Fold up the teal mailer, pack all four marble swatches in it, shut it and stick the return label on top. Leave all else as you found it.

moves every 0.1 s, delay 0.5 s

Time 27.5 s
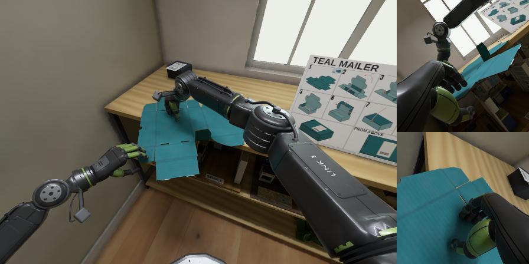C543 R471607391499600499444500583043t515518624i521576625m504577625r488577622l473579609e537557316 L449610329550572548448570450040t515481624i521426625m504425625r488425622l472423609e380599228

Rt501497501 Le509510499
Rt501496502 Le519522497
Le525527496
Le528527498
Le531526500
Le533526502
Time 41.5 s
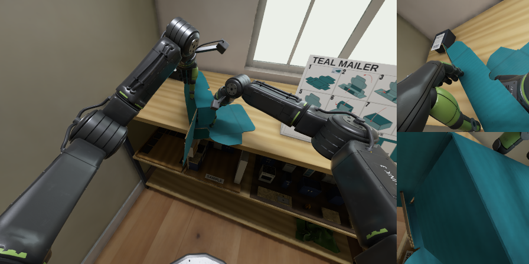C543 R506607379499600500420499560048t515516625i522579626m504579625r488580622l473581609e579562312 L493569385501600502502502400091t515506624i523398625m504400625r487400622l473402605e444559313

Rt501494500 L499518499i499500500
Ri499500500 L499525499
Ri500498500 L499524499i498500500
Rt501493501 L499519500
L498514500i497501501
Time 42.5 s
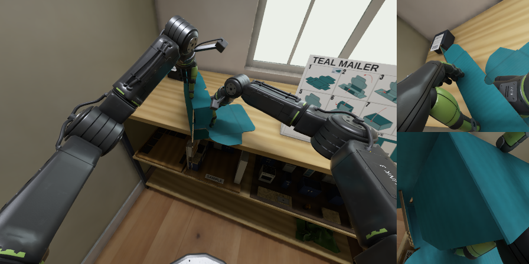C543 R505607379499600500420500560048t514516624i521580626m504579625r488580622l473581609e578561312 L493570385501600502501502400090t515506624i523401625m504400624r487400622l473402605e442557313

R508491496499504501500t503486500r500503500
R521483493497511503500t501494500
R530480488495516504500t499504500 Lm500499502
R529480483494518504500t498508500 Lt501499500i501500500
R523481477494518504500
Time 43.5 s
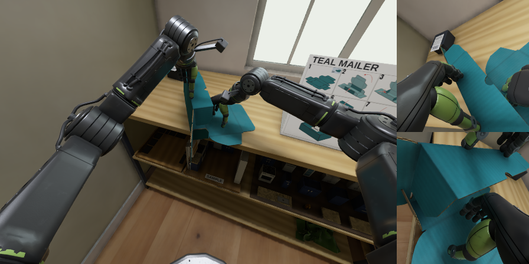C543 R517599372493600493437501578059t515508624i521582626m504583625r487583622l472585609e590558307 L492569385501600502501502400090t515506625i520401626m504401625r487400622l473402605e442556313

R490475467493518504500 Lt500499500
R486473468492518503500
R484473468492518503500
R484472469493518504500e491478505 Lt500499500
R482474470493518504500 Lm499499501
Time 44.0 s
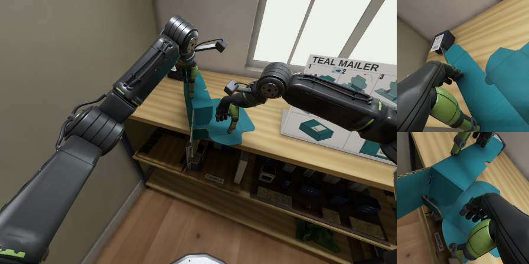C543 R521586351481597486470508595057t515511624i521582626m504583625r487583622l472585609e603551298 L492569385501600502501502400090t515506624i521400626m504401625r487400622l473402605e442556313

R479476472493518504500
R473479476493518504500
R466483483493518504500
R460488488493517503500
R455492490494515503500 Lt501498501
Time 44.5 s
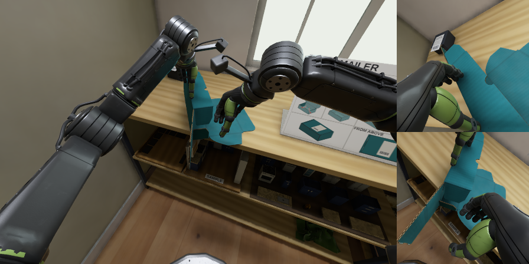C543 R514573335470594483499517598057t515511624i521582626m504583625r487583622l472585609e601543300 L493569385501600503501503400090t515506624i521400626m505401626r487400622l473402605e442557313

R451497492496512503500
R447502493e448489512
R455504495499501500500e457493508 Lm499499501
R476503498e478496503
Re495500501
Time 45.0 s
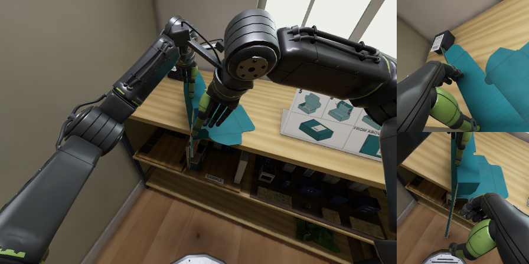C543 R496564325459590484529529591057t515511624i521582626m504583625r487583622l472585609e585533307 L493569385501600502501502400090t515506624i521400626m504400625r487400622l473402605e442556313

R502499501500500501500
Lt500499500
R501506499 L497514500
R504519495 L495514500
R507529491499500500500 L493514499
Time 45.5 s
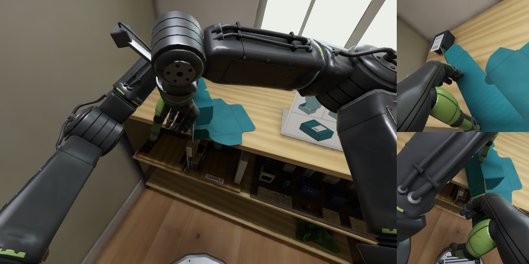C543 R476565322457589485536532588057t515511624i521582626m504583625r487583622l472585609e563528313 L493570385501600502500502400090t515506625i521400626m504400625r487400622l473402605e442557313

R508532490 L491514499
R513526492500501500500 L492514499
R525515496500501501500
R534505498501501501500
R538501499502501501500e540504488
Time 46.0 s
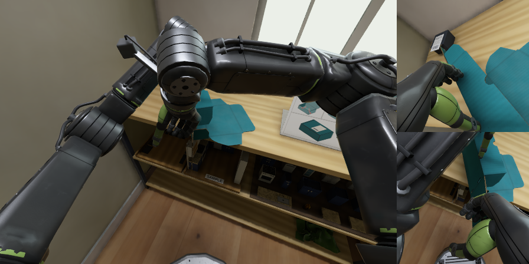C543 R478570321456589485536532588057t515511624i521582626m504583625r487583622l472585609e564530314 L492570385501600502500502400090t515506624i521400626m504401625r487400622l473402605e442557313

R538501502503502502500e542503484 Li500501499
R539503506504503504500
R539505512506504506500
R539507518508505507500 Lt499498501i501500500
R536508523509506508500
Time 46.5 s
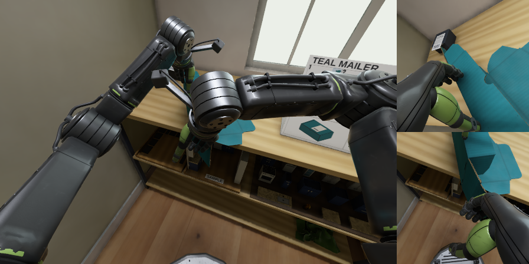C543 R492579317455588487537532587057t515511624i521582626m504583625r488583622l473585609e580538311 L490569385501600502500502400090t515506624i521400626m504401625r487400622l473402605e440557313

R532509528510507509500
R526510533511507510500m500502500 Lt497499500i500500501m502499501
R519511537512506510500e522518475 Lt496499499e500507499
R512513539513506510500m500501500e514517483
R505514539513507511500m500499500 Lt495500499i499500500m502500501
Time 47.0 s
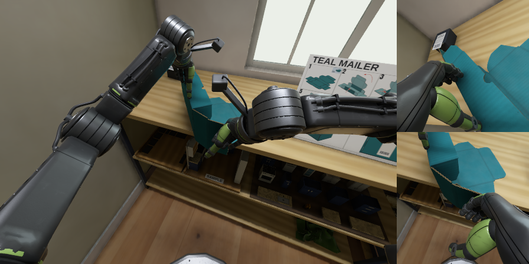C543 R512582325444583502540525588056t515511624i521582626m504582625r488583622l473585609e604545297 L490569385501600502501502400089t517505625i521401625m502401625r487400622l473402605e440557313

R499514535510506508500t500499500i500503500m500501500r500501500l500502500
R493510529505504501500 Lt495499500m503500501
R488508525501503497500t500497500i500506499m500503500r500503500l500502500 Lt500500501m501501502
R485507523499502496500i500506499l500502500 Lt502501501
R482507520499500495500
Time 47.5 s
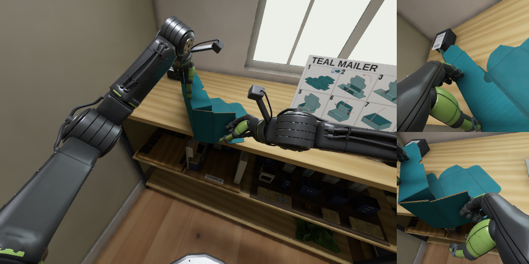C543 R521588343432570524546515587057t515511624i521582626m504584625r488583622l473585609e614554287 L490569385501600502501502400090t517505624i522401626m503400625r487400622l473402605e440558313

R480508518500498495500i500506500e480499519 Lt502500500i500501500m499502503
R478508516500496495500i501503500m500499500r500499500l500501500
R478508511499494496500 Lt501498500i500502500m498503501
R480507507499492497500t500503500i501497501r500497500l500496500 Lt500493502i500504501m498504501
R483504505500489499500t501509500i500493501m500498500r500495500l500494500 Lt500489502i500506501
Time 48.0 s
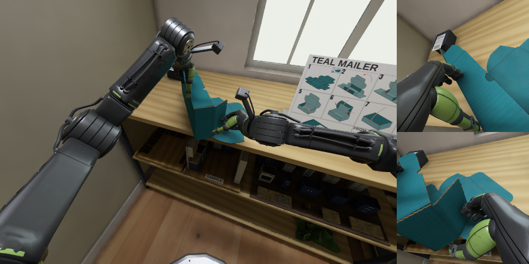C543 R517592357434568532551509585062t515508624i520585625m504586625r488586622l472589609e608560293 L490570385501600504501504400091t514506625i521400625m506399625r487400622l473402605e439558313

R487501503500486500500 Lt501492501i500504501m499503501
R490500500500483501500t500507500i500494500m500498500r500496500l500497499 Lt501496501i500503501
R492500499500482501500t501506500i500495500m500497500r500497500l499498499 Lt502500500i500502500m499502501
R493499497500483501500i501495500m500497500r500497500l500497500e505492497 Lt502501500i500501500m499502501
R493499496500484501500t501504500i501495500m500496500r500496500l500497500e504490498 Lt502500500
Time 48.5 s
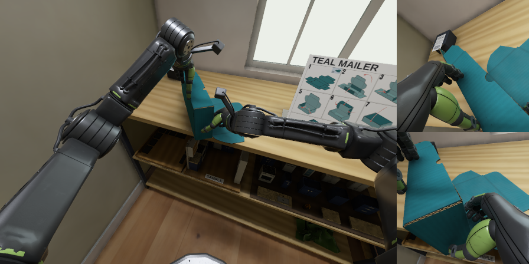C543 R506597363435573524540506591060t515511624i521587625m504585625r488583622l473585610e598560301 L490570385501600504500504400085t514502626i521403626m505401625r487400622l473402605e439558313

R495499495500486501500t500504500i501495500m500496500r500496500l500496500 Lt502501500
R497499495500488501500t500504500i501494500m500496500r500496500l500496500 Lt502502500i501500500m499501501
R498500495500491501500t500504499i500494500m500496500r500496500l500496500
R498500495500493500500t500505499i500493500m500496500r500496500l500497500 Lt502502499
R499499495500494500500t500506498i500492499m500496499r500497500l500497500 Lt502501499
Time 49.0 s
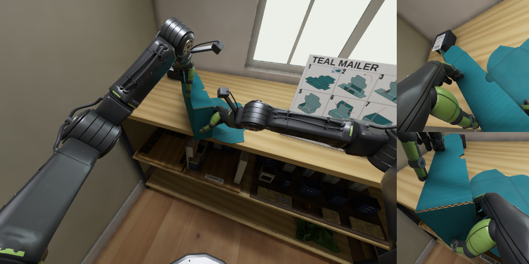C543 R503597362430572504514507599048t515519624i520582625m504581625r488578622l473580609e600558300 L490570385501600503500503400084t513501626i520403626m505401624r487400622l473402605e439558313

R499499495500496500500t500506499i500492499m500496499r500497500l500497500 Lt502500500
R500499495500497500500t500506499i500492499m500496499l500497500
R501500494500498500500t500506499i500492499m500496499r500498500 Lt502501500
R502500492t501506499i500491499m500495500r500497499l500498500 Li500499500
R502500492t501506499i500490499l500498500
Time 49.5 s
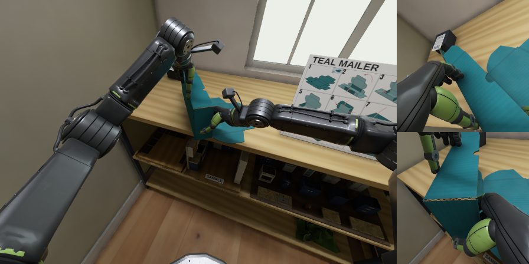C543 R502597358430571491494507600035t515526623i520577626m504575625r488571622l473574609e602555299 L490570385501600503500503400086t513502625i521403626m505401624r487400622l473402605e439558313

Rt501506499i500489498m500493499l500498500 Lt501501500
R500500495t500505499i500487498l500498500
Rt500505499m500492498 Lm499498501
Rt500504499i500486498 Lt501500500
Rt501508497i500485497m500491498l500497500
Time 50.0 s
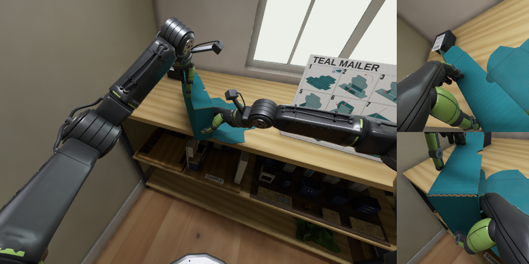C543 R503597356430570489491507599025t516534622i521575626m504574626r487571622l473571609e604555297 L491570384501600503500503400086t514503625i521403626m505402624r487400622l473402605e440558313

R501500497t501509497i500484497
R504500495t501510496i499484496m500491498
R507500493t501511495i499484496r500498500 Lt501500500
Rt501512495i499484496m500491497
Rt501513495i499483496r500497499 Lt500501500i500499500
Rl500498500 Lm499497502
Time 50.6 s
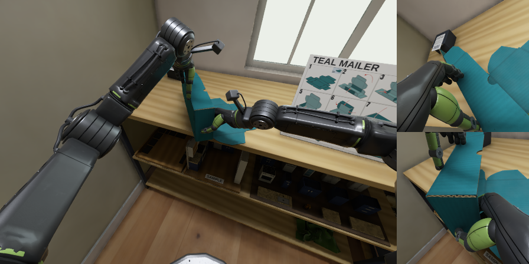C543 R503597355430570489491507599019t516539621i521573626m504572626r487570621l473568609e604555297 L490570384501600503500503400088t514505625i521402626m505402624r487400622l473402605e440558313

Rt502512495i500485496 Li500499500
Rt502515493i500483495m500490497 Lm499498503
R499500503t502517492i500482495 Lm499498503
R499500508t502519492i499480495m501488497l500498499 Lm499499503
R499500508t503522490m501490497
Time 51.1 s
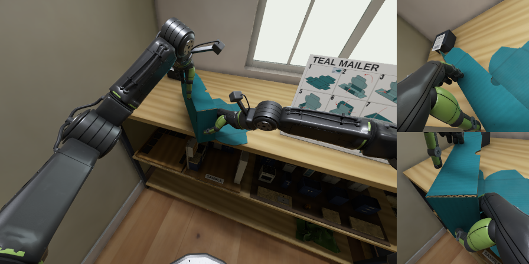C543 R505597354430570489491507599017t516539621i521572626m504571626r487569621l473566609e606555295 L490570385501600503500503400089t515506625i521401626m505402624r487400622l473402605e440558313

Ri499484496m500492498r500498500l500499500 Lm499503502
Rt504526487i500484495m500492497r500498500 Lm500506502
Rt504528487i500484495r500498500 Lm500507502
Rt504527487r500498500 Lm500508502
Lm500510502
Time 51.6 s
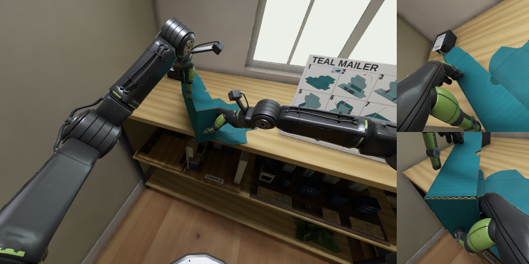C543 R504597356430570488490507599016t516537622i521568625m504567625r487567621l473563609e604555297 L490570385500600504501504400093t515506625i521400626m503395625r487400622l473402605e439558313

Rr500497500 Li500501500m501511502
Ri499486495 Lm501512502
Rm500494498 Lm501513502
Rr501497499 Lm501513502
Rl500499500 Lm501514502
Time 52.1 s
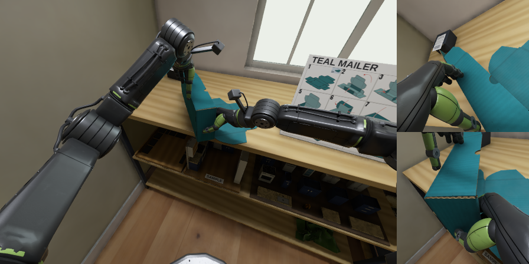C543 R504597356430570488490507599014t516538622i521566625m504566625r487566621l473564609e604555297 L490570385500600504501504400093t515506625i521400626m503395625r487400622l473402605e439558313

Ri500488496 Lm501515502
Lm501516502
Lm501517502
hold
Lm501518502
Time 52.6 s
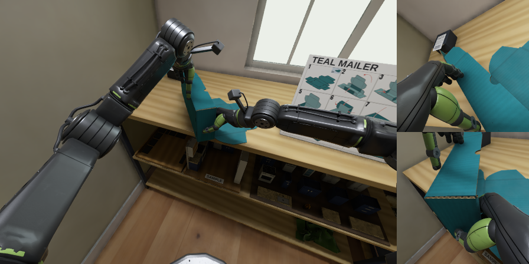C543 R504597356430570488490507599012t516538622i521565625m504565625r488565621l473564609e604555297 L490570385500600504501504400092t515506625i521401625m504396625r487400622l473402605e439558313

Lm501519502
hold
Rt504527486 Li500499500m501520502
Lm501521501
hold
R500500502500503500500m500496499 Lm501522501
R501500501500507500500e501500499
R502500500500509500500 Le500500500
R502500500499509500500i499489497l500497499 Lm500512502
R502500500499507500500r500496499l501495499 Lm500508502
Rt504525487i499490497 Lm500504502
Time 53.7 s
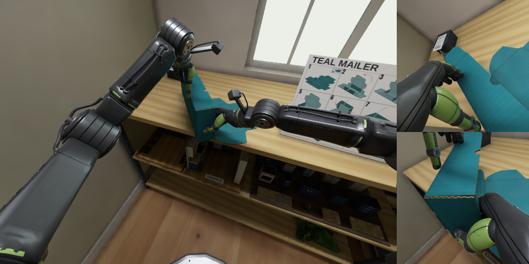C543 R504597356430570488490507599012t517538621i521565625m504565625r488565621l473564609e605555297 L490570385500600504501504400090t515506625i521400626m504401625r487400622l473402605e439558313

R502500501l500494499 Lm500501503
Lm500499503
L499512498t500501500i500499500m500495503r500498500l500498499
Ri500491497 L499498498t500505499i500496499m500488502r500495500l499495498
L499480499t500499500i500499500m500502502r500503500l500503502
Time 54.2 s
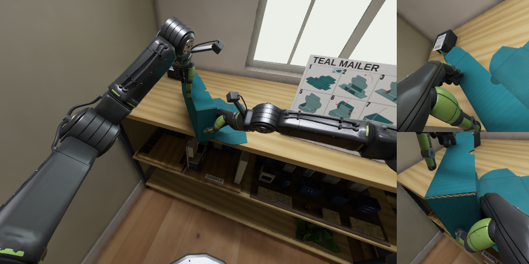C543 R505597356429570496501507600011t516539621i521564625m504566625r488567621l473568610e606556296 L490570385501600504501504400085t515506625i521400626m504412625r487400622l473402605e439557313

R503497501500500498500t505527487i500488497m501492498 L500473500498504499500t500489500i500513500m500507499r500512500l500509504
R501494500501497495500t503526487i499485496r500496499 L502476497501508499500m500507498l500507503
R501492501503494491500m500492498 L500485496502510499500t500490499i500510499m500505498r500511500l500507503
R502492502505491489500t502527486i499484495m500491498r500496499l500497500 L499488497502511499500t500490500i500504500m500504500r500505500l500508501
R504493504506489488500 L497492498502511499500t500495500i500505500m500504500r500505500
R506495505506489488500 L496495498502511499500t500495500i500505500r500504500l500504500
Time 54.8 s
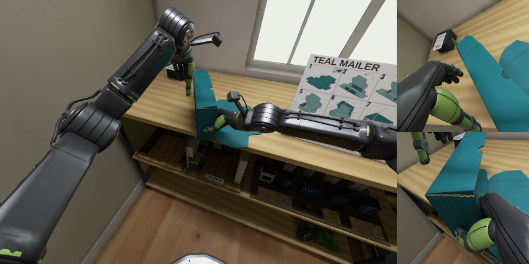C543 R505597356429571496502507600010t518541621i521565625m504566625r488565621l473564609e606556295 L490565384500600500500500400088t515507625i521399625m504408627r487400622l472402605e441554312

R507496504506489488500i500483495m500491497r500496499l501497499 L494498498502511498500t501496500i500503500m500502499
R507497504507489488500t500523488i500484495m500492497e497488502 L492499497502511498500t500499500i500502500m499500500
R507497504508489488500t499517492i500488497m500494498r500498500 L491500496502511499500t500499500
R509497504508489489500 L490499497502511499500
R511498504508489489500t498516493i500489497m501496499 L490500497502511499500
